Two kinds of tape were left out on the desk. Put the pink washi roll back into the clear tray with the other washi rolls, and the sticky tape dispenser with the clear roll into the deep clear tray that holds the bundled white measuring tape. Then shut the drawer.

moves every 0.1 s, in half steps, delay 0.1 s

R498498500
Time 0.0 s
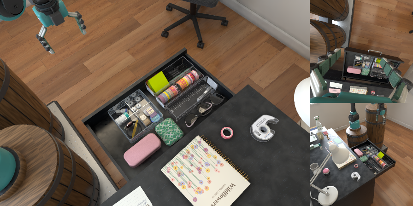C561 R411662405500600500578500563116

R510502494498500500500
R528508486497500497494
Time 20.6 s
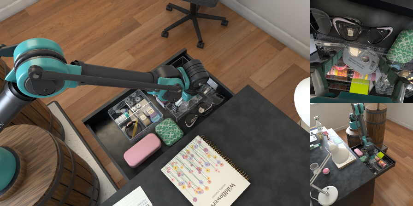C561 R514740383491599511422500438111

R501432496
R501416496
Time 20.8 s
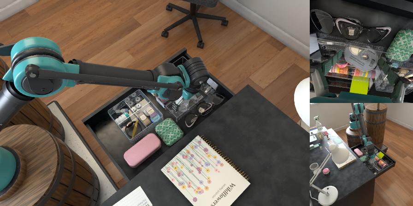C561 R514735383491599511422500438111

R494406499499500498500
R480408505495500495500
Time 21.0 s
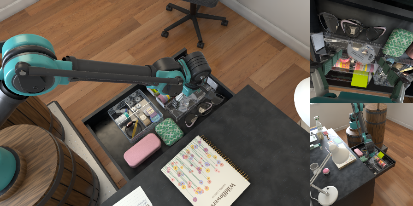C561 R514726383491599511422500438111

R449430525486500488500
R420456542480500483500
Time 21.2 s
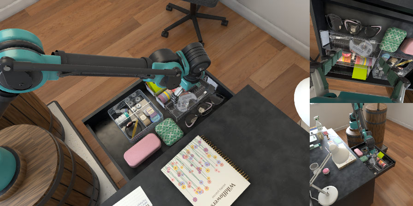C561 R511716384494599508422500438111

R408474550476500480500
R412482547478500482500
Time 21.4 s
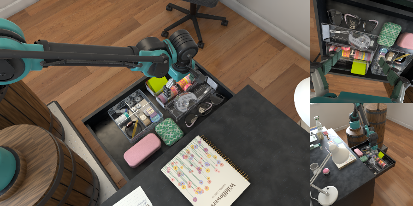C561 R502713389501600500422500438111

R434488535482500487500
R457492523488500491500
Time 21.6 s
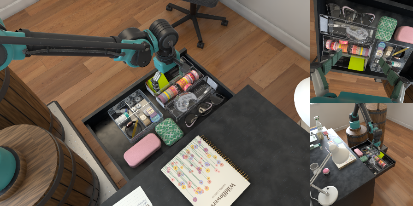C561 R495712392506600493422500438111

R479496511
R488496505498500500500
